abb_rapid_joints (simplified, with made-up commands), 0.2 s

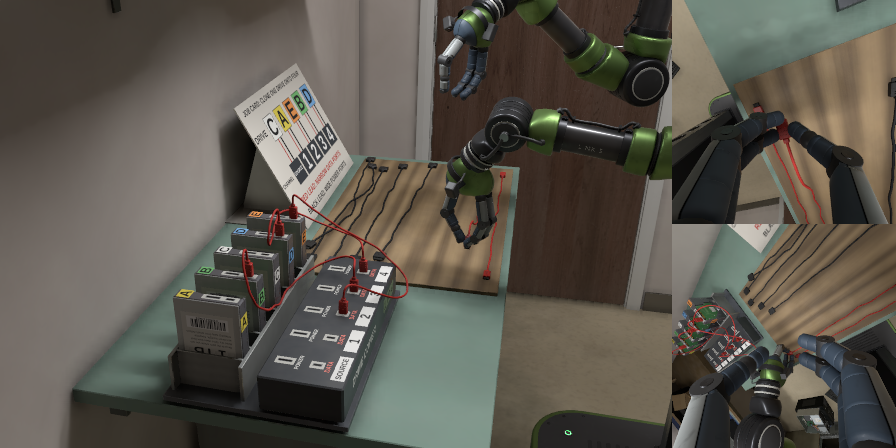R joints -24 0 132 26 -75 154, 469 26 322, 26 27 -93, -52 -77 -37, 32, tips 0 -25 145, 12 23 147, -12 23 147. L joints -5 -17 114 11 -61 158, 412 181 84, -2 5 -100, 92 -40 -4, 6, tips 0 13 146, 12 -8 147, -12 -11 147. Torso joints 785. Base. Camera 308 1424 690, 25 -87 -43, -96 -27 -2
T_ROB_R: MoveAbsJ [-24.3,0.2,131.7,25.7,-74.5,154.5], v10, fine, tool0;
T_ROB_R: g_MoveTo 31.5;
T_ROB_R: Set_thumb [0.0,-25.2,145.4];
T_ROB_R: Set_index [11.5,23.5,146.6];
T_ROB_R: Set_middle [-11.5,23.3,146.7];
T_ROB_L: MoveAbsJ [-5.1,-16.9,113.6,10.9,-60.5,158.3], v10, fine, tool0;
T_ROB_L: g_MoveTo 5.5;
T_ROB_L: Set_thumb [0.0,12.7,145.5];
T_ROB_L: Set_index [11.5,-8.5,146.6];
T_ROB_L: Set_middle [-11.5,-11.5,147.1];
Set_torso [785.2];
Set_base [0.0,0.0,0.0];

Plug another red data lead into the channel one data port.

T_ROB_R: MoveAbsJ [-24.4,0.2,131.8,25.5,-74.6,154.6], v10, fine, tool0;
T_ROB_R: g_MoveTo 32.1;
T_ROB_R: Set_thumb [0.0,-25.5,145.4];
T_ROB_R: Set_index [11.5,24.1,146.6];
T_ROB_R: Set_middle [-11.5,23.7,146.8];
T_ROB_L: MoveAbsJ [-3.3,-15.1,120.4,17.4,-67.8,157.9], v300, fine, tool0;
T_ROB_L: g_MoveTo 0.0;
T_ROB_L: Set_thumb [0.0,8.2,143.9];
T_ROB_L: Set_index [11.5,-8.6,146.6];
T_ROB_L: Set_middle [-11.5,-3.6,143.8];
Set_base [0.0,0.2,0.0];
